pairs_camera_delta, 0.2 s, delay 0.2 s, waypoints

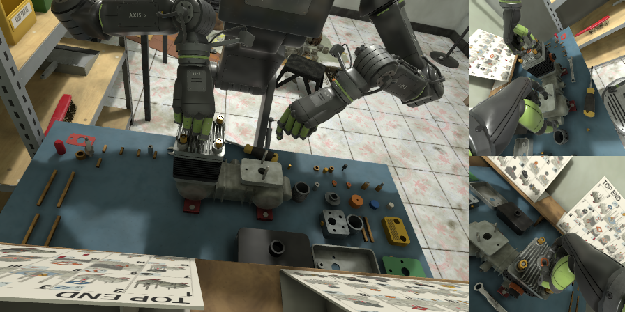R -73 -50 640, -16 65 74, 17 76 -63, 9, tips 17 28 107, 18 59 108, 6 44 64, -10 41 57, -22 41 52. L 144 -53 728, -18 64 75, 94 -12 32, 39, tips 15 -10 124, 15 -84 125, 7 -43 74, -10 -40 66, -21 -39 60. Base. Camera 662, 18 -65 -74

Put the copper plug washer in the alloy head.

R: position x=+0 y=+1 z=-1 rotation rx=-0.4 ry=-0.6 rz=-0.4 grip=+9 thumb thumb_x=+0 thumb_y=-3 thumb_z=+0 index index_x=-1 index_y=+10 index_z=+0 middle middle_x=+0 middle_y=+0 middle_z=+4 ring ring_x=+0 ring_y=-1 ring_z=+3 little little_x=+0 little_y=+0 little_z=+3 | L: position x=+0 y=+0 z=+0 rotation rx=-0.4 ry=-0.2 rz=+0.0 grip=-1 thumb thumb_x=+0 thumb_y=+1 thumb_z=+1 index index_x=+0 index_y=+0 index_z=+0 middle middle_x=+0 middle_y=+0 middle_z=-1 ring ring_x=+0 ring_y=+0 ring_z=-1 little little_x=+0 little_y=+0 little_z=-1 | base forward=+0 left=+0 turn_left=+0.0
